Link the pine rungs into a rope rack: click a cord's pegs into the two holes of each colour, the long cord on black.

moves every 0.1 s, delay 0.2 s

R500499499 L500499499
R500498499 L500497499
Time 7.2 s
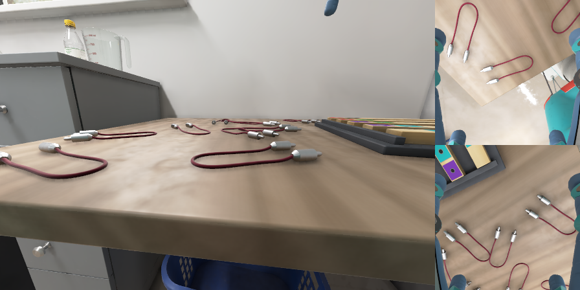C514 R544463303500600500400500494126t500427623i572500623m500572623r428500623e609425277 L469452308500600500600500506126t500573623i573500623m500427623r427500623e409413270 E497514

R500495499e500501503 L500494499e499500503
R500490498e501500505 L500491498e498498505
R500487498e501496505 L500488498e498495505
R500484499501500500500e500492504 L500484498e499491504
R500481499e500489503 L500481499501500500500e500488502
R500478499e499487502 L500478499e500486502
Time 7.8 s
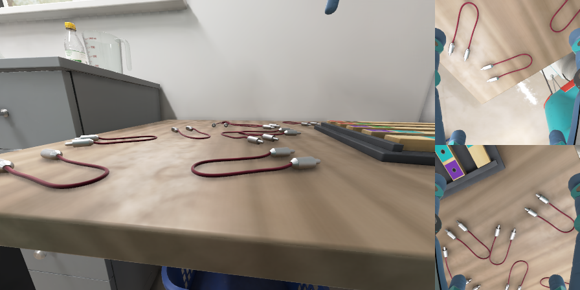C514 R544463303499600500400499494126t500427623i572500623m500572623r428500623e609427279 L469452307500600500600500506126t500573623i573500623m500427623r427500623e409415271 E497514

R500475499e498485502 L500475499e501485502
R500472499e498483502 L501472499e503483501
R500475499e498483501 L500475499e502483501
R500478499e499483501 L500478499e501483500
R500478499e499483500 L500478499e501483500
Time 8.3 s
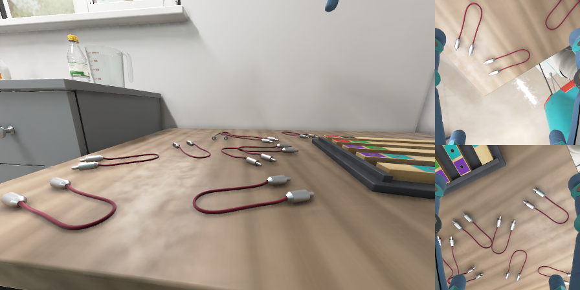C514 R544461303500600501400500494126t500427623i572500623m500572623r428500623e609431280 L469451308500600500600500506126t500573623i573500623m500427623r427500623e409418272 E497514

R500479499e499483500 L500479499e501483500
R500480499e499484500 L500480499e501483500
R500480499e499484500 L500480499e501483500
R500479499e499484501 L500479499e501483500
R500479499e499483500 L500479499e501482500
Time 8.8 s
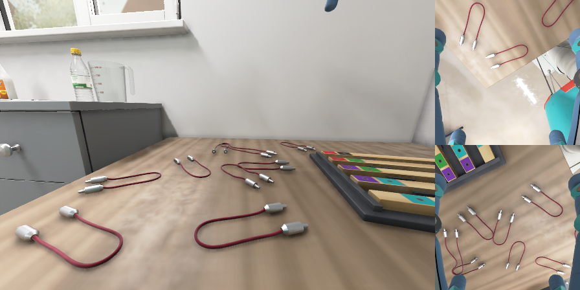C514 R544462303500600501400500494126t500427623i572500623m500572623r428500623e608433280 L469451308500600500600500506126t500573623i573500623m500427623r427500623e410420273 E497514

R500480499e500483500 L500480499e501483500
R500480499e500484500 L500481499e501483500
R500480499e499484501 L500480499e501483500
R500478499e499483501 L500477499e501483500
R500478499e499483501 L500478499e501483501
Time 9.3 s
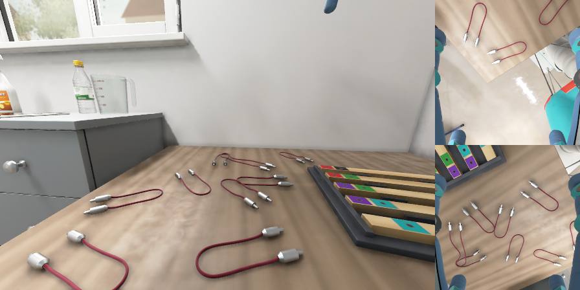C514 R544462304500600501400500494126t500427623i572500623m500572623r428500623e607435281 L469452308500600500600500506126t500573623i573500623m500427623r427500623e410422273 E497514

R500480499e499483501 L500479499e501482501
R500480499e500482500 L500480500e501482500
R500480499e499482500 L500480500e501482500
R500480499e499484501 L500480499e501483501
R500478500e499484502 L500478499e501483501
